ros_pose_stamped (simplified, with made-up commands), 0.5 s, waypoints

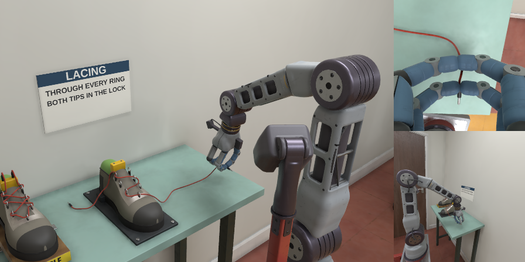R 701 1 62, 23 0 -97, 24 -97 6, 0, tips 18 -6 130, 18 3 131, -18 7 130, -18 -7 130. Base. Camera -189 696 697, 76 -51 -41, -55 -84 2
pose: {position: {x: 0.7007, y: 0.0009, z: 0.0619}, orientation: {x: 0.985, y: 0.126, z: 0.115, w: 0.017}}
gripper: {position: 0.0000}
thumb: {thumb_x: 0.0179, thumb_y: -0.0061, thumb_z: 0.1298}
index: {index_x: 0.0184, index_y: 0.0035, index_z: 0.1306}
middle: {middle_x: -0.0184, middle_y: 0.0074, middle_z: 0.1299}
ring: {ring_x: -0.0184, ring_y: -0.0072, ring_z: 0.1301}
base: {forward: 0.0000, left: 0.0000, turn_left: 0.000}

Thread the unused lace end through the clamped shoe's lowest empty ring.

pose: {position: {x: 0.6975, y: 0.0508, z: 0.0819}, orientation: {x: 0.867, y: 0.438, z: 0.224, w: 0.079}}
thumb: {thumb_x: 0.0181, thumb_y: 0.0075, thumb_z: 0.1197}
index: {index_x: 0.0184, index_y: -0.0191, index_z: 0.1128}
middle: {middle_x: -0.0184, middle_y: -0.0136, middle_z: 0.1147}
ring: {ring_x: -0.0184, ring_y: 0.0139, ring_z: 0.1147}
base: {forward: 0.0001, left: 0.0000, turn_left: 0.000}
